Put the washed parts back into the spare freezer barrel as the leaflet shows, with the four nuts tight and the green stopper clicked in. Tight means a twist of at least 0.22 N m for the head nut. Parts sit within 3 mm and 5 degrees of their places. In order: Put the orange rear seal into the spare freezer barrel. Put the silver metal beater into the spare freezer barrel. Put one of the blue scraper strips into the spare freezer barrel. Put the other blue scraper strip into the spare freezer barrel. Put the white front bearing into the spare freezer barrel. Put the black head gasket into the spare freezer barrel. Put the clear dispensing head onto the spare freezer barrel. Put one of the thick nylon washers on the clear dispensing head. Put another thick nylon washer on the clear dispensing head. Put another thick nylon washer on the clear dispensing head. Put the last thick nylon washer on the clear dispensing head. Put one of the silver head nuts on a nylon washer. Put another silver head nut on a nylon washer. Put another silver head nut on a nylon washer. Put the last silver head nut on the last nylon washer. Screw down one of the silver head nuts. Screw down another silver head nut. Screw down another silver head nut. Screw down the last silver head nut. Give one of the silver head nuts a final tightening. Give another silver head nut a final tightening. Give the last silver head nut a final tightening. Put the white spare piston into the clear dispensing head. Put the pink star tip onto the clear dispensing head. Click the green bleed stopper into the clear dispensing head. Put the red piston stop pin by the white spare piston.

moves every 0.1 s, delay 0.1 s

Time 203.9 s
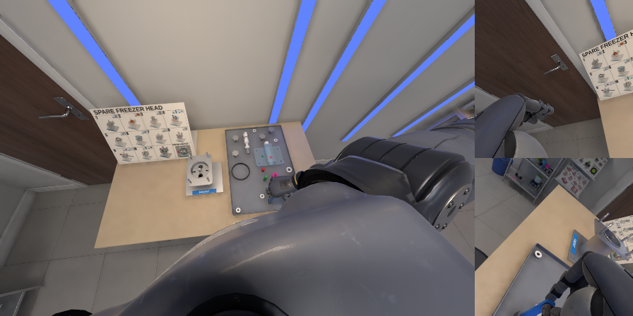C562 R539664295492600499401492487000t515538624i516554625m506543565r490541558l479541553e621560303 L359561261500600500549500413096t515512623i521394624m504394625r487393622l472396602e376569185 E471562

R475489512500479500500e494524499
R469497511499476500500m500501499r499501499l500501499e490545493
R469504512499475500500
R471510512500475500500
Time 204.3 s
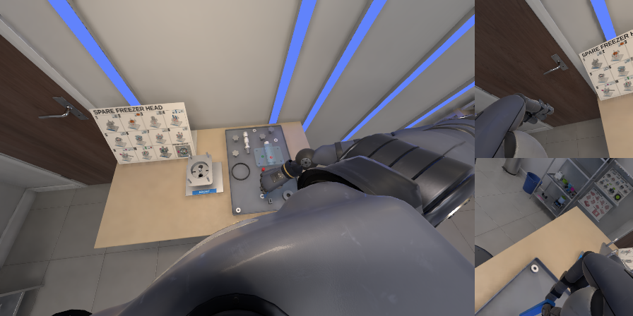C562 R528660300493600496410492456000t515538624i516554625m506545563r490541556l478541551e616576301 L359561261500600500549500413096t515512623i521394624m504394625r487393622l472396602e376569185 E471562

R474515512500476500500i501492497r500502499
R480518508500479500500
R488518505500483500500
R495512502500490500500
